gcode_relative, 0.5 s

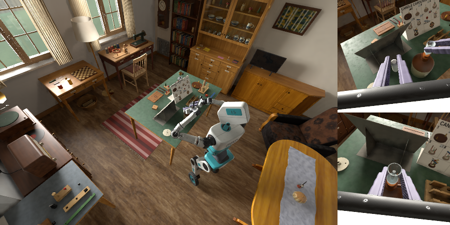R 595 22 292, 62 44 -65, 58 -81 0, 35. L 496 201 412, 78 -7 -62, -9 -100 0, 19. Base. Camera -321 932 1589, 55 -35 -76, -48 -88 6

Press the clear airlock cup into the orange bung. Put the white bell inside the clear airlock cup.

T1 G91 G1 X-0.2 Y0.0 Z-5.5 A0.1 B0.1 C0.0 S1.1
T2 G91 G1 X0.0 Y0.0 Z0.0 A0.0 B0.0 C0.0 S0.0
